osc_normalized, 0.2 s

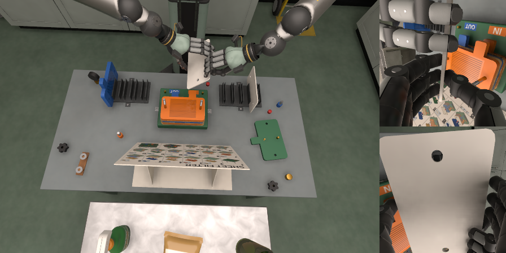R 433 59 233, -1 71 -71, -2 71 71, 119, tips 0 -69 145, 23 67 147, 0 67 147, -23 67 147. L 505 100 266, 1 -78 -63, 0 63 -78, 0, tips 0 8 144, 23 -7 146, 0 -7 147, -23 -7 146. Base. Camera 987 32 906, -37 1 -93, -4 100 3

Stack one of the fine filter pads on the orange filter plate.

[0.000, 0.000, 0.000, 0.000, 0.000, 0.000, -0.61, 0.000, 0.036, -0.004, 0.000, -0.033, -0.005, 0.000, -0.033, -0.005, 0.000, -0.033, -0.005, 0.000, 0.000, 0.000, 0.000, 0.000, 0.000, 1.00, 0.000, 0.000, 0.000, 0.000, 0.000, 0.000, 0.000, 0.000, 0.000, 0.000, 0.000, 0.000, 0.000, 0.000, 0.000]
